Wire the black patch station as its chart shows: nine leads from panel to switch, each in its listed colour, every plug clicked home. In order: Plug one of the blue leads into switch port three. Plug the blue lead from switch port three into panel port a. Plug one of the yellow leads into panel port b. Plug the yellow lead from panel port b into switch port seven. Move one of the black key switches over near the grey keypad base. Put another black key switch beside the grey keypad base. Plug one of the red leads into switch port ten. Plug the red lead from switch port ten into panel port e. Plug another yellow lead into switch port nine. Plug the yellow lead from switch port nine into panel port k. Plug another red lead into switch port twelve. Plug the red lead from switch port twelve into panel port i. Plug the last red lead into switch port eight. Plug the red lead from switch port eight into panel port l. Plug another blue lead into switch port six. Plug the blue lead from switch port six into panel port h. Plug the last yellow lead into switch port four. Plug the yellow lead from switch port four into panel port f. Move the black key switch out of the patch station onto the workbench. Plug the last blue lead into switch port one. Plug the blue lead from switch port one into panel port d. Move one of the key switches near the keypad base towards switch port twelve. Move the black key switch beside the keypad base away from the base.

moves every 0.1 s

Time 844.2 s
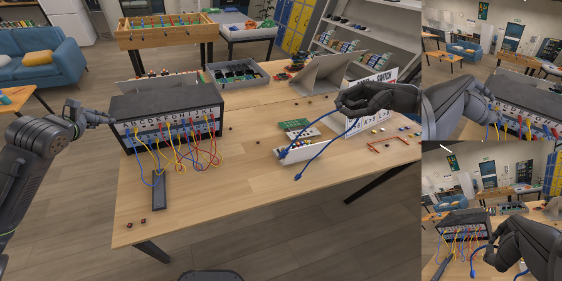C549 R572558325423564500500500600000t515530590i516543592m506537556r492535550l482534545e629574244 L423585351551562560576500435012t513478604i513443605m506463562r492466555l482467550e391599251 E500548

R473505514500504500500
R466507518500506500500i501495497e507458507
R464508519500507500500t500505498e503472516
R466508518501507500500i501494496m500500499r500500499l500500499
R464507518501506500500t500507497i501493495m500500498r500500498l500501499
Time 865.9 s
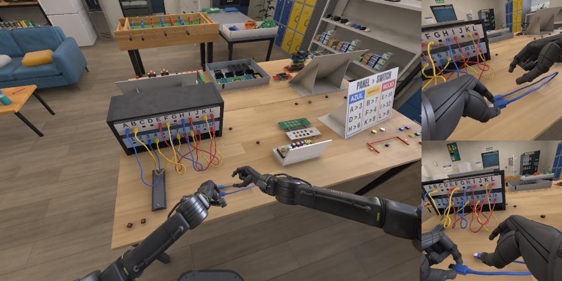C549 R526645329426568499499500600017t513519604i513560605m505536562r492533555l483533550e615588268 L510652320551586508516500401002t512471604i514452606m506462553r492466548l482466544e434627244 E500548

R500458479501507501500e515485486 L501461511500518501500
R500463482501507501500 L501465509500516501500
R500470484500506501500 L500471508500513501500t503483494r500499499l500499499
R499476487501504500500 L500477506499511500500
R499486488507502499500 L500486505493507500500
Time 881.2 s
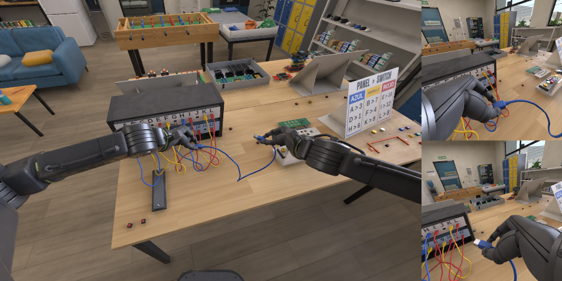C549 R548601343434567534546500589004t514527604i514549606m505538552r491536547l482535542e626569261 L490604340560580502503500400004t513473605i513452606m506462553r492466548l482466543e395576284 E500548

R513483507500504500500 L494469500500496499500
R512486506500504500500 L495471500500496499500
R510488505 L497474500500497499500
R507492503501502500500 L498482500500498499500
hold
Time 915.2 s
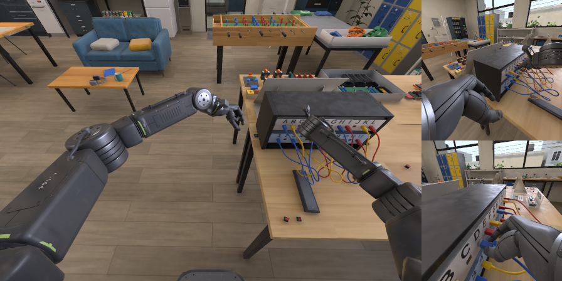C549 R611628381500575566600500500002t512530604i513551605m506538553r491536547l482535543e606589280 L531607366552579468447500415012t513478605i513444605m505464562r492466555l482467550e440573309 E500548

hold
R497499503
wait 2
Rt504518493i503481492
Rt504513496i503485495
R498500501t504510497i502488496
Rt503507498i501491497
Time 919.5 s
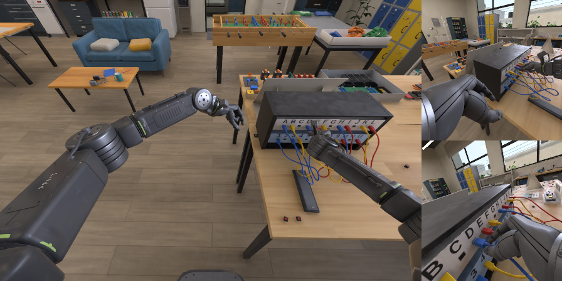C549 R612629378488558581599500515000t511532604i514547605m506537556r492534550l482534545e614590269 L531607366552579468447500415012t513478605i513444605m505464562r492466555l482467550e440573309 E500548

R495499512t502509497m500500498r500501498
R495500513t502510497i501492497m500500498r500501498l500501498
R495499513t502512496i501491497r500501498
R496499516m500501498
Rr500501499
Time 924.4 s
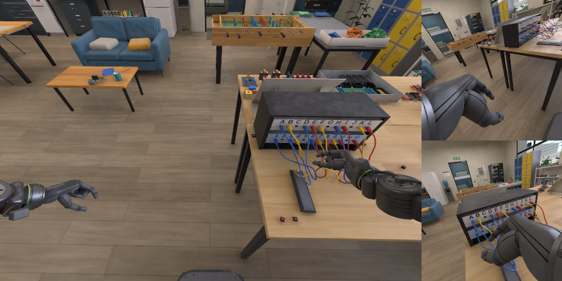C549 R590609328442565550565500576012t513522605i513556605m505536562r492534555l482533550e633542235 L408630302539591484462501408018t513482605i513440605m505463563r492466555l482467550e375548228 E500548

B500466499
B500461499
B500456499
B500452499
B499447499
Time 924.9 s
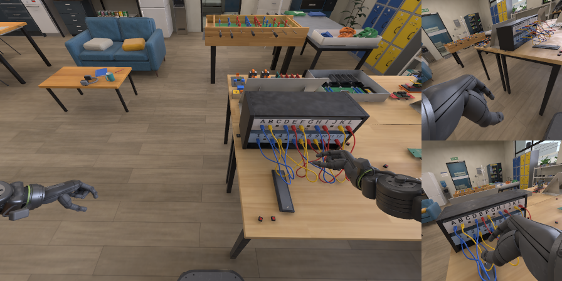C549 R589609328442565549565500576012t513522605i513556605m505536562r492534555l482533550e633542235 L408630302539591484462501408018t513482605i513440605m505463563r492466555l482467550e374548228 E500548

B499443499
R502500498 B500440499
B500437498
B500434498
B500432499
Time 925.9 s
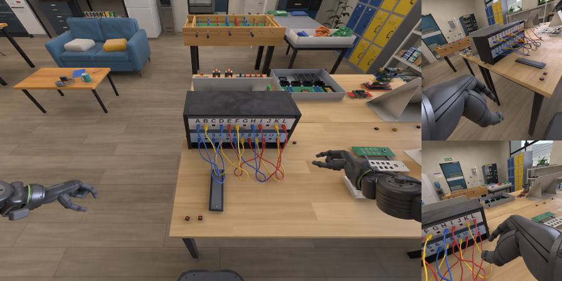C549 R589610328442564549565500576012t513522605i513556605m505536562r492534555l482533550e632542235 L407630302539591485462501408018t513482605i513440605m505463563r492466555l482467550e374548228 E500548

B500434498
B499437498
B499440499
B500443499
B500447499
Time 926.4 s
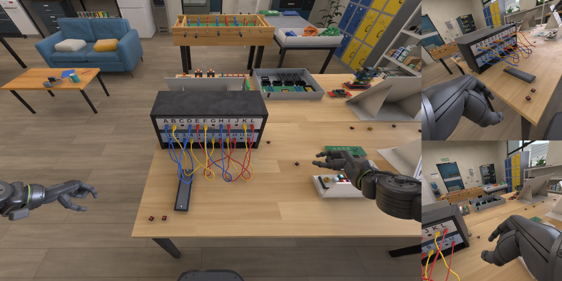C549 R589610328442564549565500576012t513522605i513556605m505536562r492534555l482533550e631542235 L407629302539591485462501408018t513482605i513440605m505463563r492466555l482467550e373548228 E500548

B500451499
B500456499
B500461499
B500467499
B500472499
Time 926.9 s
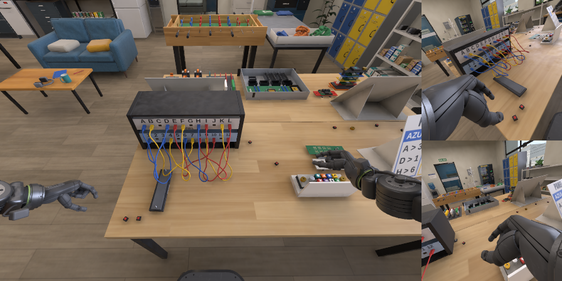C549 R589610328441564549565500576012t513522605i513556605m505536562r492534555l482533550e631542235 L407629302539591484462500408018t513482605i513440605m505463563r492466555l482467550e373548228 E500548

B500478499
B500485500
B500491500
hold
hold
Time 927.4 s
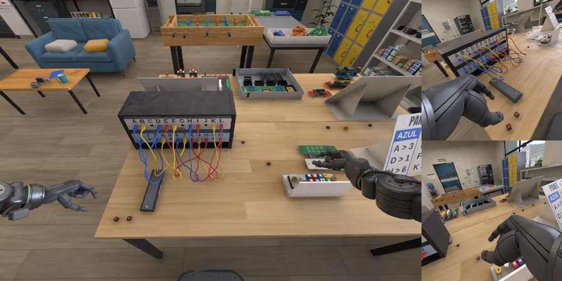C549 R589610328442564549565500576012t513522605i513556605m505536562r492534555l482533550e631542235 L407629302539591484462501408018t513482605i513440605m505463563r492466555l482467550e373548228 E500548

hold
hold
hold
hold
L501507498500500501500
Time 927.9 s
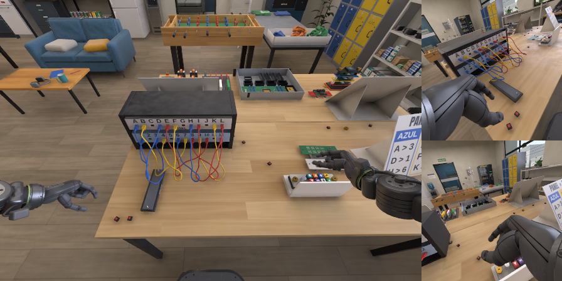C549 R589610328442564549565500576012t513522605i513556605m505536562r492534555l482533550e632542235 L408630302539591484462501408018t513482605i513440605m505463563r492466555l482467550e374548228 E500548

L499517498500501502500
L498527497500501503500
L498533497501501503500
L498538496501501503500
L499540497502502504500
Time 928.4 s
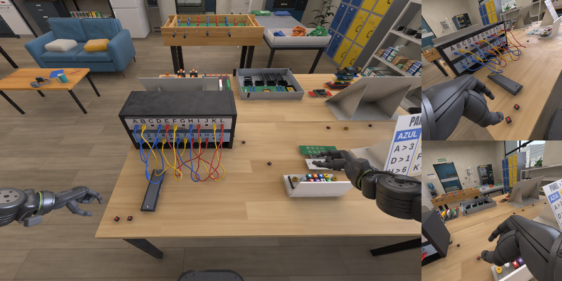C549 R589610328442564549565500576012t513522605i513556605m505536562r492534555l482533550e632542235 L407641301536592484461500408018t513482605i513440605m505463563r492466555l482467550e373552233 E500548

L498538497502502504500
L498534496
L498528496501501503500
L499522497
L500513498
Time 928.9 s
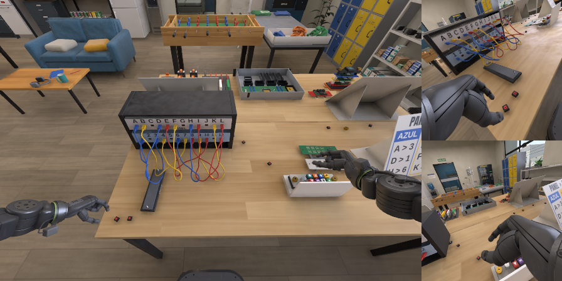C549 R589610328442564549565500576012t513522605i513556605m505536562r492534555l482533550e632542235 L406656301532594485459500409018t513482605i513440605m505463563r492466555l482467550e374558240 E500548

hold
L500501499
hold
hold
L504505500
L509511502
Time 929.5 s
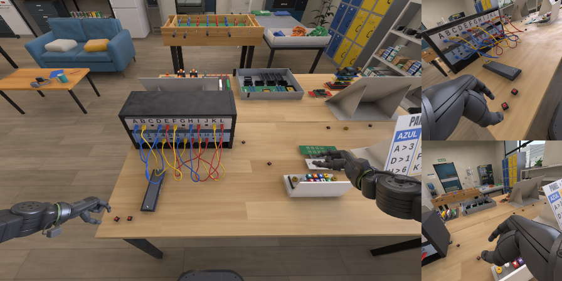C549 R589610328442564549565500576012t513522605i513556605m505536562r492534555l482533550e632542235 L407658301531594485459500409018t513482605i513440605m505463563r492466555l482467550e374559242 E500548

L513517503
L514520503
L512521502
L509520501
L504517500
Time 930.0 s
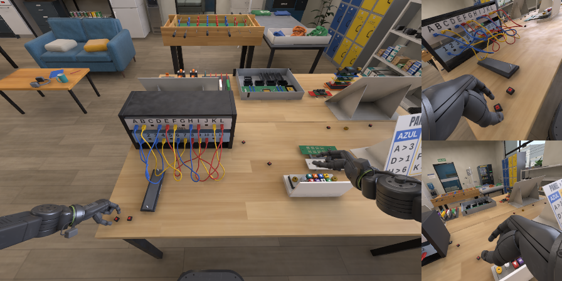C549 R589610328442564549565500576012t513522605i513556605m505536562r492534555l482533550e632542235 L412667302531594485459500409018t513482605i513440605m505463563r492466555l482467550e375566246 E500548

L502513499
L500507499
hold
hold
L500500499t500495500i500503500
Lt500493500i500505500
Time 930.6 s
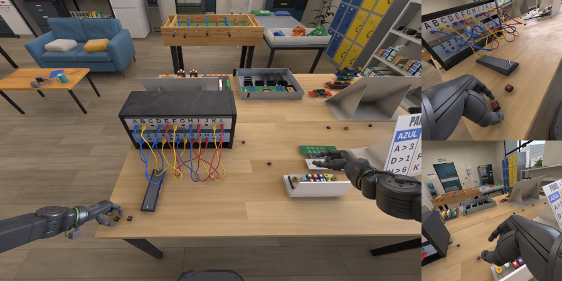C549 R589610328442564549565500576012t513522605i513556605m505536562r492534555l482533550e632542235 L412670302531594486459500409017t513481605i513440605m505463563r492466555l482467550e376570246 E500548

Li500505500
Lt500495500i500506500
Lt499495500i500505500
Lt499495500i500506500
Lt500495500i501506500
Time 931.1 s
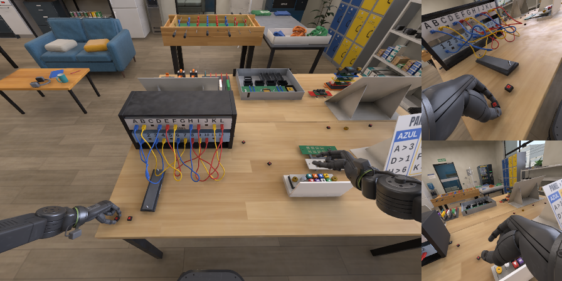C549 R589610328442564549565500576012t513522605i513556605m505536562r492534555l482533550e632542235 L412670302531594485459500409005t513473605i513448606m505463563r492466555l482467550e376570246 E500548

Lt500497499i500503499
Lt500493497i501507497m500500498r500500499l500500499
Lt501490496i502509496m500500497r500500497l500500498
hold
Lt501490497m500500497l501500498
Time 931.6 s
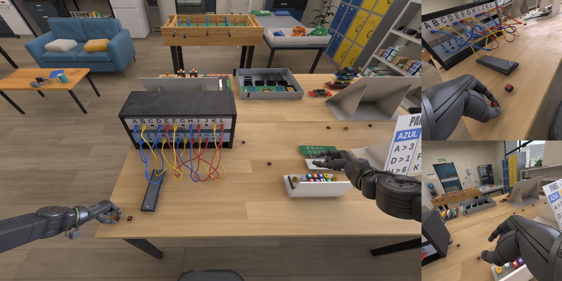C549 R589610328442564549565500576012t513522605i513556605m505536562r492534555l482533550e632542235 L412670302531594485459500409003t513472604i514449605m505463560r492466553l482467548e376570246 E500548

Lt500493499i500506499m500500497r500500498l501500498
Lt500496499i499504499r500500498
Li500505499m500500498
Lr499499499l500499499
Lt501495499
hold
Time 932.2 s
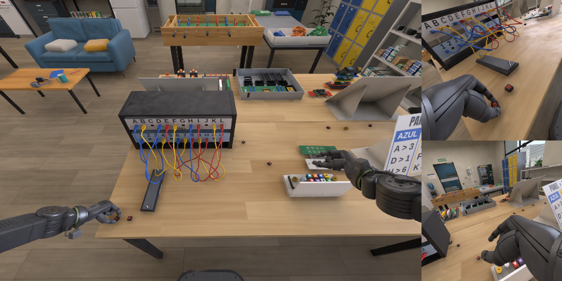C549 R589610328442564549565500576012t513522605i513556605m505536562r492534555l482533550e632542235 L412670302531594485459500409004t513472605i513449605m505463556r491466550l482466546e376570246 E500548

L500499499
L500492499
L500484499
L500472499
L501462500
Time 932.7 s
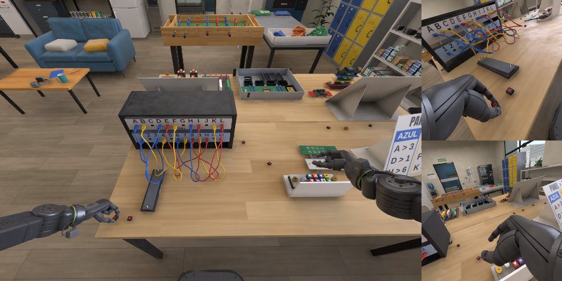C549 R589610328442564549565500576012t513522605i513556605m505536562r492534555l482533550e632542235 L412665302531594485459500409004t513472605i513449606m505463556r491465550l482466546e375566244 E500548

L504454501
L509452502t501494498
L520457506t501493498i501506498
L531464510500500500500t501492498i501507498m500500499r500499499l500500499
L540475515t500491497i501508497r500499498l500499499
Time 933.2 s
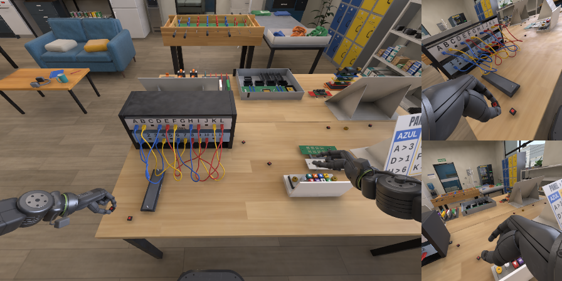C549 R589610328442564549565500576012t513522605i513556605m505536562r492534555l482533550e632542235 L418646304531594486459500409003t513472605i513449605m505463556r491465550l482466545e374556239 E500548

L546484517t501490497i502509497m500500498l500499498
L549492518500499499500r500499498
L550496518t501494498i501506498m500499498
L550499518t501496499i500505499m500499500r500500501l500500501
L549499518501499500500m500500502e510534524
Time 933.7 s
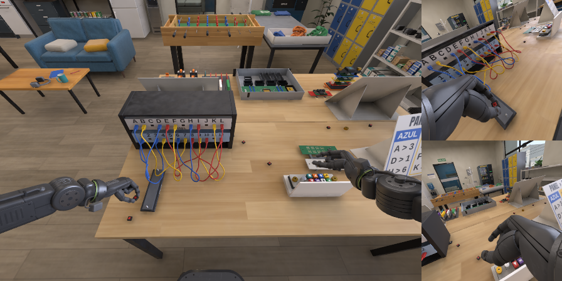C549 R589610328442564549565500576012t513522605i513556605m505536562r492534555l482533550e632542235 L438642312531594485459499409004t513472604i514449605m505462554r491464548l482465544e375564247 E500548

L549499518501498500500i500505499r500501502l500501502
L549499518
L549499518
L549499518
L549500517
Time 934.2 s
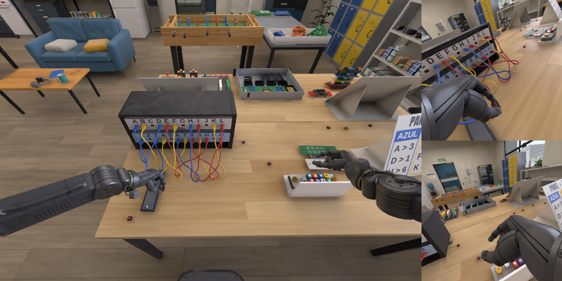C549 R589610328442564549565500576012t513522605i513556605m505536562r492534555l482533550e632542235 L460642320531594486460500408004t514472605i513449606m506463556r492465550l482466546e382580258 E500548

L550499517501499500500
L550499517
L550499517t500493498i501506498
L549499518500499500500i501507498e537524532
L549499518t500492497i501508497m500500499r500500499l501500499e539520532
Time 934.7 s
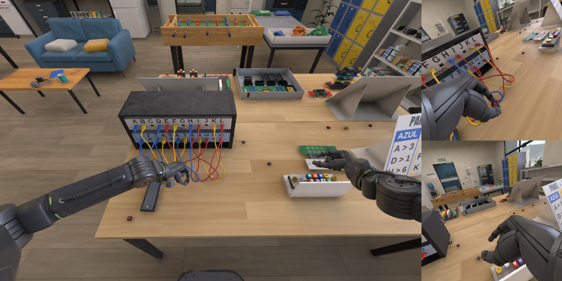C549 R589610328442564549565500576012t513522605i513556605m505536562r492534555l482533550e632542235 L482642328531594486461500408003t513472605i513449606m506463556r492465550l482466546e396594272 E500548

L549499517t500491497i501509497r500499498l501499498
L549499517501499500500t501490497m500500498
L549500517r500499498
L548501517m500499498l500500499
L548505517
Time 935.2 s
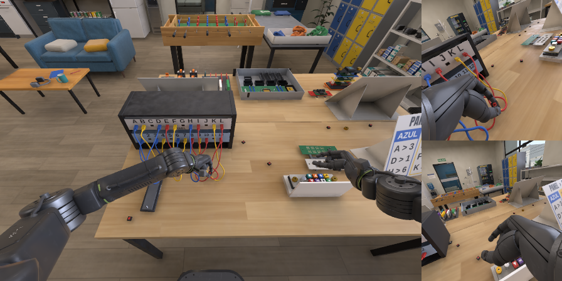C549 R589610328442564549565500576012t513522605i513556605m505536562r492534555l482533550e631542234 L504643337531594487462500407003t513472604i513450605m506463554r492464548l482465543e415601284 E500548

L546510516500499500500
L541520514
L533531511e539510507
L521540507e529511500
L510545503e521511495
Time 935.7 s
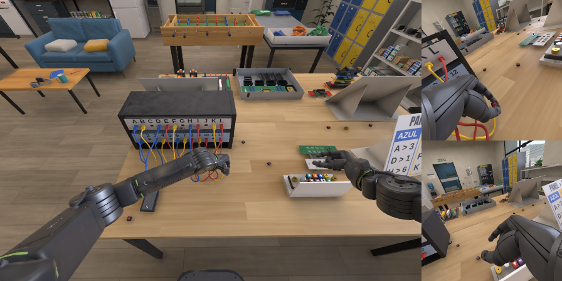C549 R589610328442564549565500576012t513522605i513556605m505536562r492534555l482533550e631542234 L521652343531594486463499407003t513471604i513450605m506462553r492464547l482465543e433605289 E500548

L502543500e515511492
L499538499e512510493
L498530499e510508494
L499522499t501493498i501507498e508506496
L499513499t500498499i500502499e505503498
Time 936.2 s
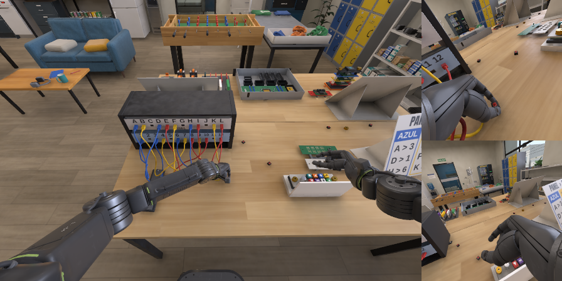C549 R589610328442564549565500576012t513522605i513556605m505536562r492534555l482533550e631542234 L522668343531594487463499407003t513472604i513449605m506462553r492464547l482465543e439609286 E500548

L498506499t500501500i500499500e502501499
Lt500501500i500499500e501500499
Lt500501500i500498500
Lt500502500i500498500
Lt500506500i500494500m500500501r500501501l500500501
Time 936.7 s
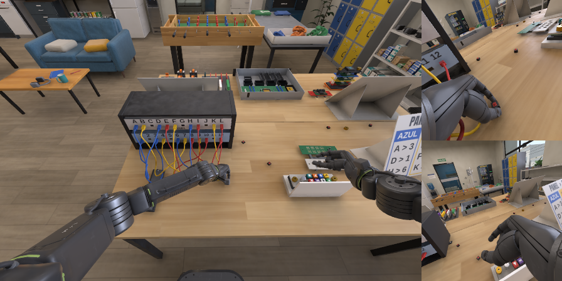C549 R589610328442564549565500576012t513522605i513556605m505536562r492534555l482533550e631542235 L522670343531594487463499407007t513474604i513447605m506462553r492464547l482465543e439610286 E500548

Lt500508500i500491500m500499503r500501504l500502502
Lt499508500i499490500m500501504r500501503l500501504
Li499492500m500500505r500502503l500501503
Lt500502500m500500504r500502503
Lm500501504l500500502
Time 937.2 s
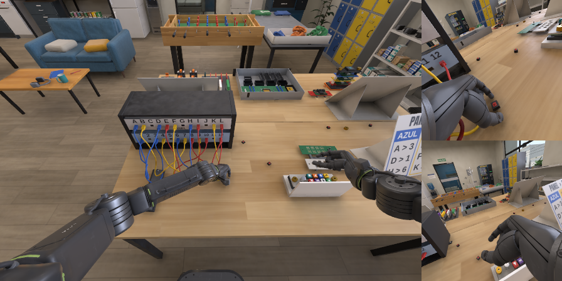C549 R589610328442564549565500576012t513522605i513556605m505536562r492534555l482533550e631542235 L522670343531594487463499407021t512483604i512436605m506462559r492467552l482467547e439610286 E500548

Lt500499500i500499500m500501503l501500502
Li500500499m500501503r500500502l501500503
Li500501500l501500503
Lt500497500i500503500r500499502l500500502
Lt500492499i501508500m500500498r500499499l500500499
Lt500491498i501509499m500500497r500500497l500500498
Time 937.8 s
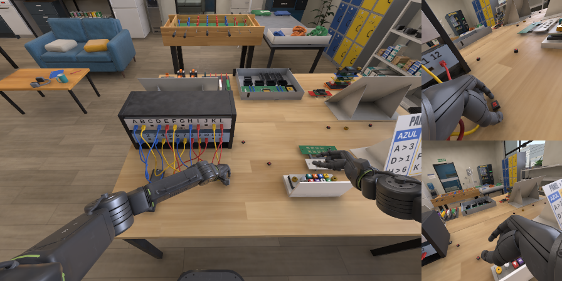C549 R589610328442564549565500576012t513522605i513556605m505536562r492534555l482533550e631542235 L522670343531594487463499407016t513479604i513439605m506463562r492467555l482467550e439610286 E500548

Lt501494499i501506499
Lt500506501i500497501m500500502r500500502l500500501
Li499495501m500500502r500500502
Ll500500502
Lr500499501
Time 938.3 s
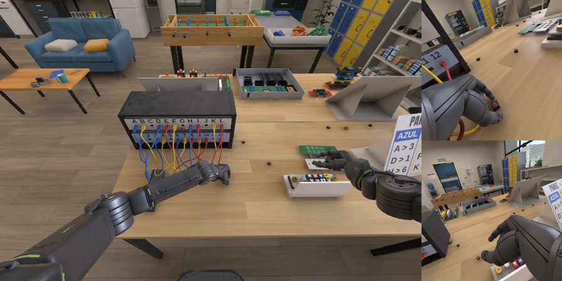C549 R589610328442564549565500576012t513522605i513556605m505536562r492534555l482533550e631542235 L522670343531594487463499407017t513481605i513440605m506463562r492467555l482467550e439610286 E500548

L498499500i500499500
Li500499500
hold
hold
hold
L500499499e504507493
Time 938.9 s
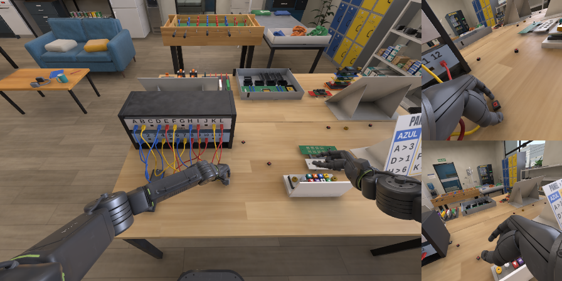C549 R589610328442564549565500576012t513522605i513556605m505536562r492534555l482533550e631542235 L522670343531594487463499407018t513482605i513439605m506463562r492466556l482467551e439610286 E500548

Le509515484
Ll501501500e513519478
Le516520475
L499497499e516516478
L499491499l500500499e509510485
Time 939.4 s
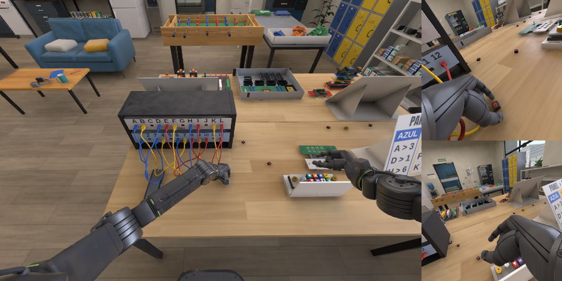C549 R589610328442564549565500576012t513522605i513556605m505536562r492534555l482533550e631542235 L522669343531594487463499407018t513482605i513439605m506463562r492466556l483468551e444617277 E500548

L499481499
L498469499
L497458498
L491450494500499499500l500499500
L483449488500498499500
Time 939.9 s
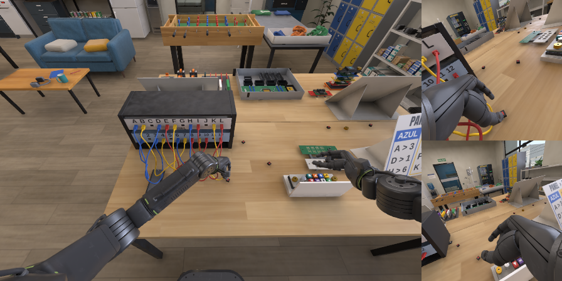C549 R589610328442564549565500576012t513522605i513556605m505536562r492534555l482533550e631542234 L520653342532594488464500407018t513482605i513439605m506463562r492466556l482467550e442617276 E500548

L468459479500496498500
L456472472499495498500
L448485467499494497500
L445492465498493497500
L444496464498493497500
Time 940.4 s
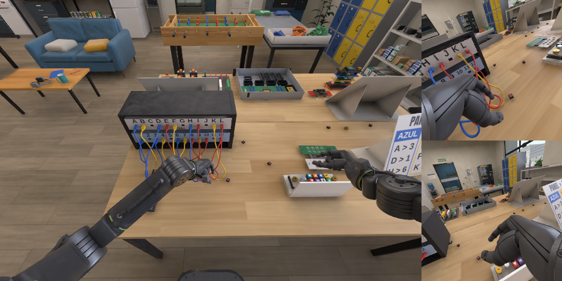C549 R589610328442564549565500576012t513522605i513556605m505536562r492534555l482533550e631542235 L501643331536593490473500404018t513482605i513439605m506463562r492466556l482467550e424618266 E500548

L443498464499493498500e446489459
L442500466499494498500e445482458
L441501468499494498500
L440502471499495497500
L439503474499495498500
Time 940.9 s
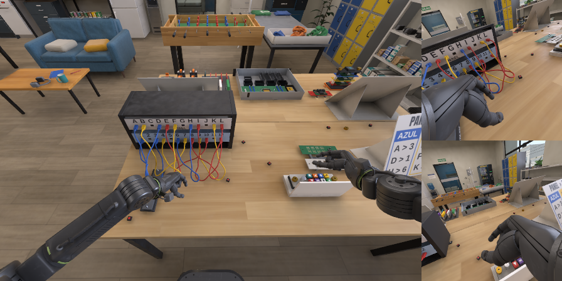C549 R589610328442564549565500576012t513522605i513556605m505536562r492534555l482533550e632542235 L476643317540591493482501402018t513482605i513439605m506463562r492466556l482467550e401611247 E500548

L438505476499495498500
L438506478499495498500
L438506478499495498500
L438506479499495498500
L438506479500495499500
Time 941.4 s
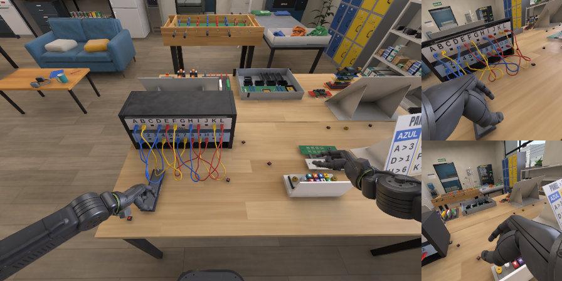C549 R589610328442564549565500576012t513522605i513556605m505536562r492534555l482533550e632542235 L448646308544590495490500401018t513482605i513439605m506463562r492466556l482467550e382587233 E500548

L439508480500496499500
L443512481500497499500
L449516483500498498500
L457520486
L464521490
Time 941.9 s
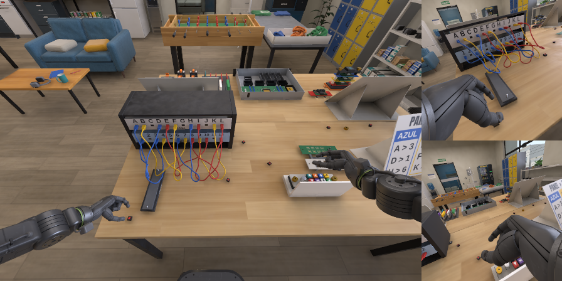C549 R589610328442564549565500576012t513522605i513556605m505536562r492534555l482533550e632542235 L426652301546589497493500400018t513482605i513439605m506463562r492466556l482467550e374565232 E500548

L473519493
L480515494499499500500
L489509496
L495504497500500500500
hold
